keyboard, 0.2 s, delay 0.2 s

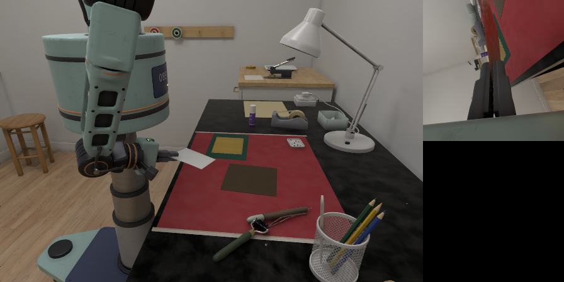R -89 349 676, 80 28 53, -23 96 -15, 2. Camera 418, 0 41 91, 100 1 0

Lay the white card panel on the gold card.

> d25 r2 w40 k1 q2 x2
